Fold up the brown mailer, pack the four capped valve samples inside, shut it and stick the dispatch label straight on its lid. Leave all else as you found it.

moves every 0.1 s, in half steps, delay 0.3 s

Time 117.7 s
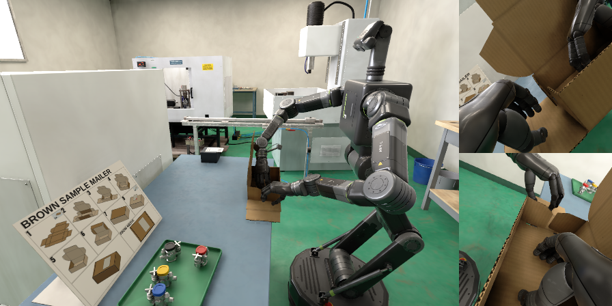C520 R543648532524596488470496405064t518511625i521590626m504590625r489589621l473593608e582561607 L539643484457588521580548463030t515475624i521431625m504431625r487430622l473428610e604582396

L536510475501488504500t500503500i500498500m500498500r500498500l500498500
L540518476501488506500t500507500i500493500m500494500r500493500l500493500
L542522476501488506500t500502500i500498500m500498500r500498500l499498500
L545524478501488506500t500507500i500493500m500493500r500493500l500494500
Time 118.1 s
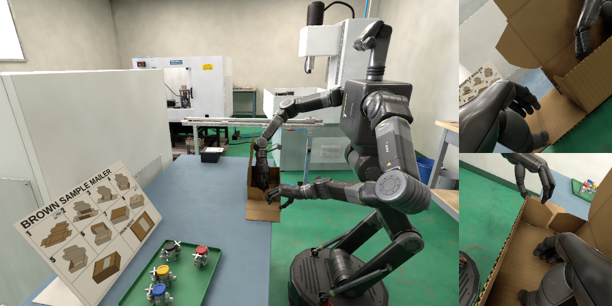C520 R543648532524596488470496405064t518511625i521590626m504590625r489589621l473593608e582561607 L545643478453586518581550470041t515481624i521426625m504425625r487425622l473423610e610581393

L543522478501488506500t500502500i500498500m500498500r500498500l500498500
L541526480501488506500t500507500i500493500m500493500r500493500l500493500
L536532483501490506500t500502500i500498500m500498500r500498500l500498499e520516507
L521548490501492504500t500507500i500494500m500494500r500494500l500494499e513526516
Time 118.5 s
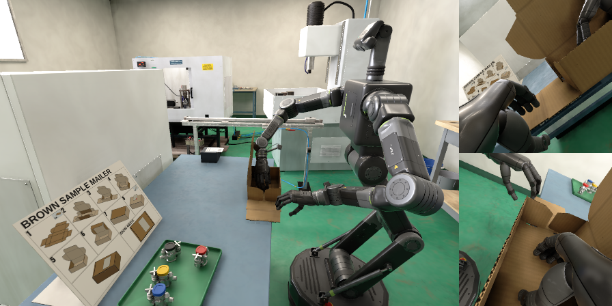C520 R543648532524596488470496405064t517511625i521590626m504590625r489589621l473593608e582561607 L555648472447584515581555477052t515487624i521420625m504420625r487419622l473417610e617583392

L504560497501494504500t500502500i500498500m500499500r500499500l500499500e509538527
L498568502501494504500t500507500i500493500m500493500r500494500l500497500e508544533
L496568503500494502500t501502500i500498500m500498500r500498500
L491558504500496502500t501506500i500494500m501493500r500493500l500494498
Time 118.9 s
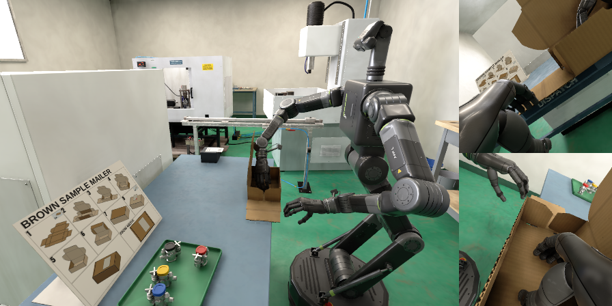C520 R543648532524596488470496405064t517511625i521590626m504590625r488589621l473593608e582561607 L561656468443581512580558484062t515492624i521415625m504414625r487414622l472411609e621589396

L484546503
L474528505500498500500t500504500m500496500
L469510506
L478488500
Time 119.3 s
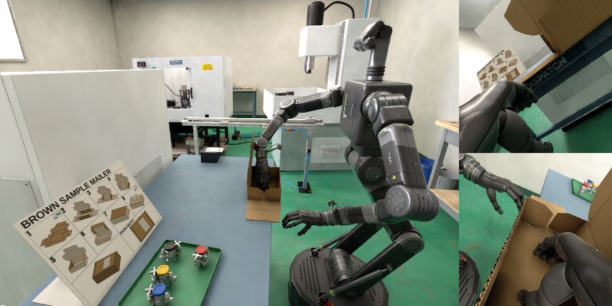C520 R543648532524596488470496405064t517511625i521590626m504590625r488589621l473593608e582561607 L559670469441580511579560487073t515497624i521409625m504409625r487408622l473408608e622596402

L491470494
L496458491
L496452491
L497446494
